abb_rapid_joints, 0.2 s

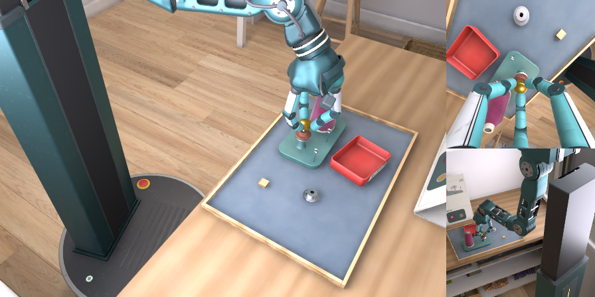R joints -3 2 87 -12 -51 -161, 460 5 859, 0 0 -100, -98 19 0, 19, tips 0 -18 153, 15 8 153, -16 9 152. Torso joints 831. Base. Camera 473 -587 1368, -21 67 -72, 96 29 -1
MoveAbsJ [-3.4,2.4,87.4,-11.8,-51.1,-161.2], vmax, fine, tool0;
g_MoveTo 18.5;
Set_thumb [0.0,-17.7,152.6];
Set_index [14.7,8.5,152.6];
Set_middle [-15.6,9.0,151.8];
Set_torso [831.4];
Set_base [0.0,0.0,0.0];

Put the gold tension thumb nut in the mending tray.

MoveAbsJ [-3.5,2.2,88.7,-11.7,-52.3,-161.2], vmax, fine, tool0;
g_MoveTo 4.1;
Set_thumb [0.0,-8.7,149.1];
Set_index [5.7,0.0,147.6];
Set_middle [-7.6,3.0,147.8];
Set_base [-0.1,0.0,0.0];
